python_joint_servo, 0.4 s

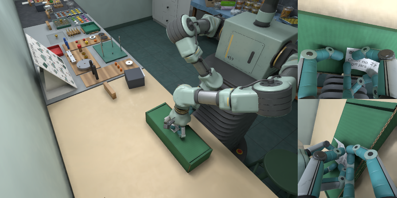R joints 111 -9 -135 126 -160 100 127, 469 -25 106, 74 -14 -65, -64 12 -76, 7, tips 0 -13 146, 13 -2 145, 2 8 142. L joints 102 12 -119 92 -100 75 1, 503 33 78, 1 -1 -100, 61 -79 1, 21, tips 0 19 129, 16 -9 129, -15 -9 130. Torso joints 330. Base. Camera 891 365 805, -39 -58 -72, -82 58 -2
right.servo_j([1.935, -0.157, -2.362, 2.199, -2.793, 1.737, 2.214])
right.gripper.move(0.007)
right.move_thumb(0.000, -0.013, 0.146)
right.move_index(0.013, -0.002, 0.145)
right.move_middle(0.002, 0.008, 0.142)
left.servo_j([1.772, 0.213, -2.073, 1.597, -1.740, 1.300, 0.017])
left.gripper.move(0.021)
left.move_thumb(0.000, 0.019, 0.129)
left.move_index(0.016, -0.009, 0.129)
left.move_middle(-0.015, -0.009, 0.130)
torso.move(0.330)
base.move(0.000, 0.000, 0.000)

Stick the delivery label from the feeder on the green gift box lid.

right.servo_j([1.935, -0.153, -2.364, 2.202, -2.796, 1.735, 2.214])
right.gripper.move(0.022)
right.move_thumb(0.000, -0.017, 0.146)
right.move_index(0.016, 0.009, 0.146)
right.move_middle(-0.019, 0.012, 0.147)
left.servo_j([1.759, 0.210, -2.081, 1.589, -1.742, 1.297, 0.015])
left.gripper.move(0.028)
left.move_thumb(0.000, 0.021, 0.132)
left.move_index(0.019, -0.011, 0.131)
left.move_middle(-0.019, -0.011, 0.132)
base.move(0.000, 0.000, 0.001)
